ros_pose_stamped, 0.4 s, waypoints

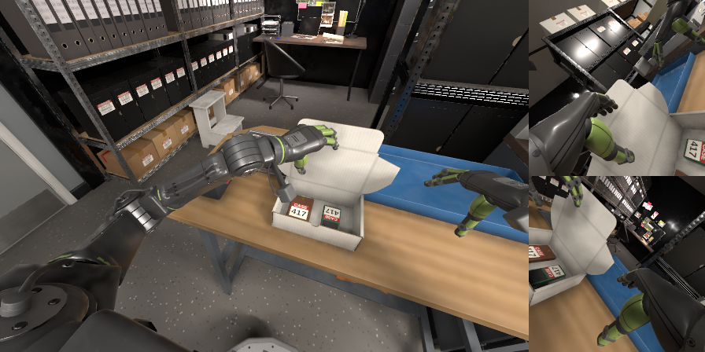R 501 -252 194, 24 11 -96, 87 41 26, 96, tips 15 -12 123, 21 106 124, 4 106 125, -13 107 122, -28 104 102. L 525 40 232, 59 -27 -76, -52 59 -61, 85, tips 15 3 124, 21 -97 125, 4 -97 126, -12 -97 122, -28 -97 106. Base. Head 20 43. Camera 100 28 547, 69 25 -68, 34 -94 0
right_pose: {position: {x: 0.5009, y: -0.2523, z: 0.1943}, orientation: {x: 0.533, y: 0.836, z: 0.112, w: 0.071}}
right_gripper: {position: 0.0960}
right_thumb: {thumb_x: 0.0149, thumb_y: -0.0120, thumb_z: 0.1231}
right_index: {index_x: 0.0211, index_y: 0.1056, index_z: 0.1242}
right_middle: {middle_x: 0.0039, middle_y: 0.1063, middle_z: 0.1253}
right_ring: {ring_x: -0.0125, ring_y: 0.1067, ring_z: 0.1216}
right_little: {little_x: -0.0282, little_y: 0.1044, little_z: 0.1022}
left_pose: {position: {x: 0.5250, y: 0.0397, z: 0.2318}, orientation: {x: -0.372, y: 0.862, z: -0.256, w: 0.229}}
left_gripper: {position: 0.0849}
left_thumb: {thumb_x: 0.0150, thumb_y: 0.0032, thumb_z: 0.1245}
left_index: {index_x: 0.0212, index_y: -0.0965, index_z: 0.1251}
left_middle: {middle_x: 0.0042, middle_y: -0.0969, middle_z: 0.1256}
left_ring: {ring_x: -0.0123, ring_y: -0.0970, ring_z: 0.1218}
left_little: {little_x: -0.0279, little_y: -0.0971, little_z: 0.1061}
base: {forward: 0.0000, left: 0.0000, turn_left: 0.000}
head: {pan: 0.351, tilt: 0.751}

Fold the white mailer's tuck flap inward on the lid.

right_pose: {position: {x: 0.5009, y: -0.2524, z: 0.1942}, orientation: {x: 0.533, y: 0.836, z: 0.112, w: 0.071}}
left_pose: {position: {x: 0.5319, y: 0.0248, z: 0.2662}, orientation: {x: -0.476, y: 0.778, z: -0.327, w: 0.246}}
left_gripper: {position: 0.0848}
left_thumb: {thumb_x: 0.0151, thumb_y: 0.0031, thumb_z: 0.1245}
left_index: {index_x: 0.0212, index_y: -0.0967, index_z: 0.1251}
left_middle: {middle_x: 0.0042, middle_y: -0.0967, middle_z: 0.1257}
left_ring: {ring_x: -0.0123, ring_y: -0.0972, ring_z: 0.1218}
left_little: {little_x: -0.0279, little_y: -0.0973, little_z: 0.1063}
base: {forward: 0.0002, left: 0.0002, turn_left: 0.000}
head: {pan: 0.349, tilt: 0.751}
